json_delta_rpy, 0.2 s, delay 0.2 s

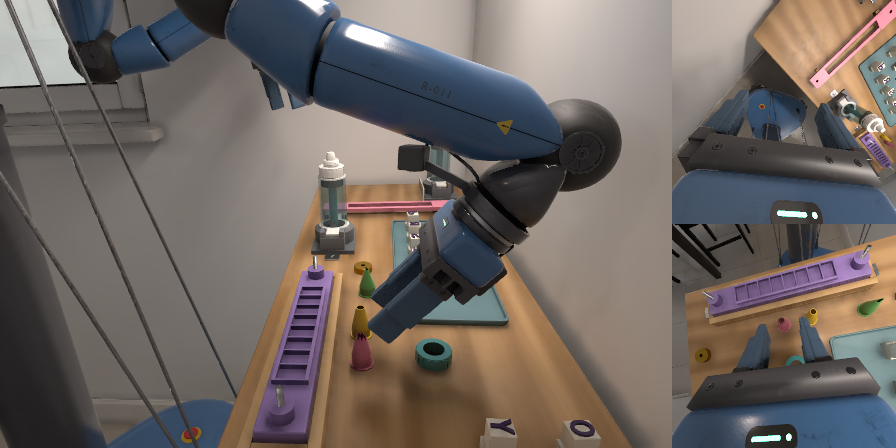R 342 -407 65, -58 32 -75, 48 88 0, 43. L 402 171 218, 18 -6 -98, 18 -98 10, 94. Base. Camera 170 -747 312, 31 88 -37, 93 -35 -5

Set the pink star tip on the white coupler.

{"right": {"position": {"x": -0.2, "y": -0.5, "z": -0.1}}}
